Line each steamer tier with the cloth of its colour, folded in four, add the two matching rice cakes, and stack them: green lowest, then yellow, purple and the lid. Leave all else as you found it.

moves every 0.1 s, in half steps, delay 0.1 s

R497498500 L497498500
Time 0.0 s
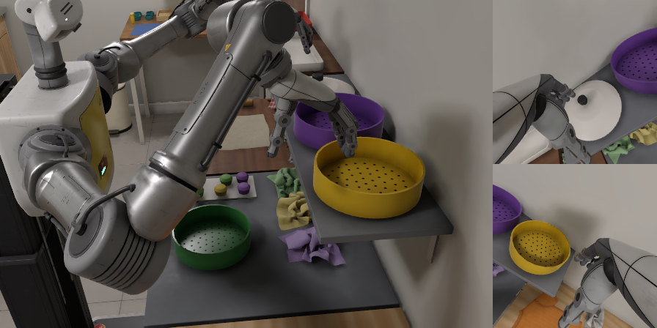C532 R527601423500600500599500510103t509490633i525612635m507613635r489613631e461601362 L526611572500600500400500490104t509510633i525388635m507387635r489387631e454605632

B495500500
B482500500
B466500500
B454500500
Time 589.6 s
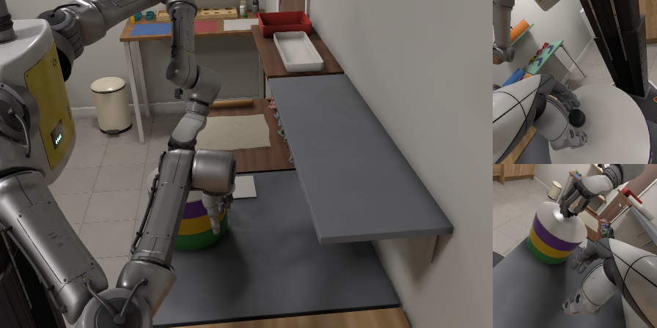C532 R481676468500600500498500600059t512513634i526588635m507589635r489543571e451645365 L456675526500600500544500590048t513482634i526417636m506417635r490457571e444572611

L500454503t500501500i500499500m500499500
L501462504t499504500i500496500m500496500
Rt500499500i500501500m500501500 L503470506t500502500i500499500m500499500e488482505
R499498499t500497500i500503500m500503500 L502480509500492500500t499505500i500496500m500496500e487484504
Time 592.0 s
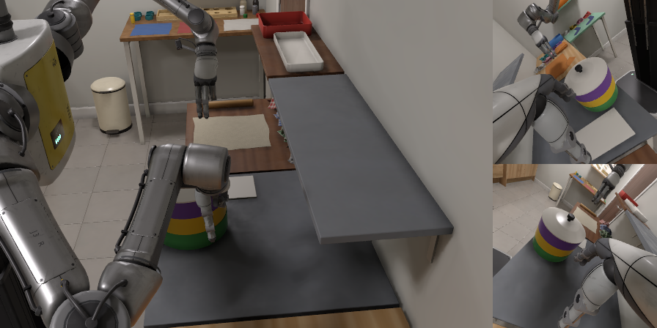C532 R479668458500600499498501600103t509490633i526611635m507612635r489543571e448636355 L465659585500600499494501600104t509509633i526388635m507388635r490457571e395564631

hold
R497498500
R497498500
hold
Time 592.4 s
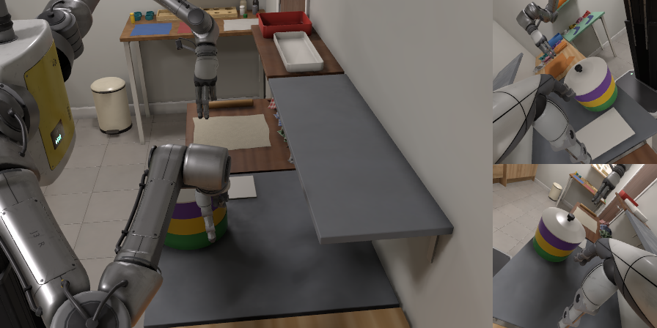C532 R479668458500600499498501600103t509490633i526611635m507612635r489543571e448636355 L465659585500600500494500600104t509510633i526388635m507387635r490457571e395564631

hold
hold
hold
hold
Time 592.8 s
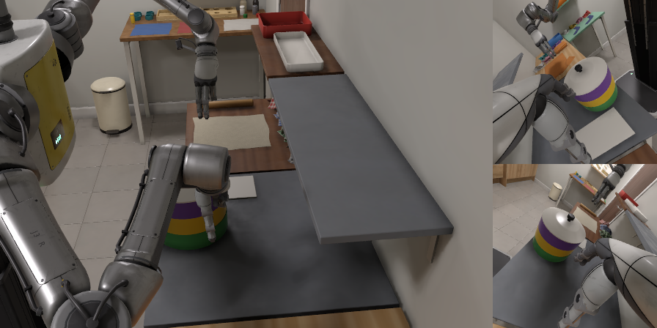C532 R479668458500600499498501600103t509490633i526611635m507612635r489543571e448636355 L465659585500600500494500600104t509510633i526388635m507387635r490457571e395564631

hold
hold
hold
hold
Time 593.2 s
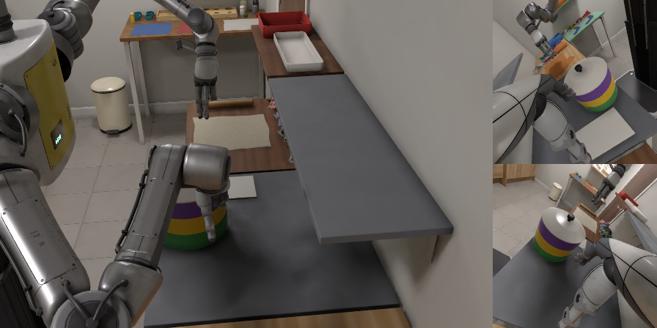C532 R479668458500600499498501600103t509490633i526611635m507612635r489543571e448636355 L465659585500600500494500600104t509510633i526388635m507387635r490457571e395564631

done
